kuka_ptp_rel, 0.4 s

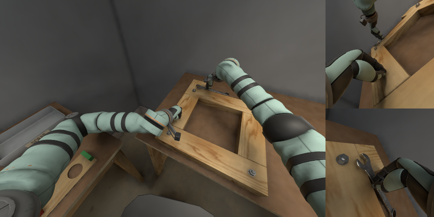R joints 81 26 -39 46 63 -75 42, 743 -138 54, 4 -3 -100, 99 14 3, 0, tips 13 33 105, 18 46 106, 3 46 106. L joints 64 43 -60 126 44 -91 98, 490 21 48, 30 -16 -94, -88 32 -34, 0, tips 12 -41 102, 17 -46 106, 4 -43 104. Torso joints 201. Base. Camera 167 17 461, 66 16 -73, 19 -98 -3

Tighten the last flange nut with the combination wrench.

R: PTP_REL {A1 -0.58, A2 1.41, A3 1.40, A4 0.51, A5 1.00, A6 0.35, A7 0.25}
R: GRIP(25.7)
R: SET_thumb({thumb_x -0.1, thumb_y -10.7, thumb_z 0.0})
R: SET_index({index_x 0.0, index_y 10.3, index_z 0.2})
R: SET_middle({middle_x 0.0, middle_y 9.7, middle_z 0.0})
L: GRIP(0.2)
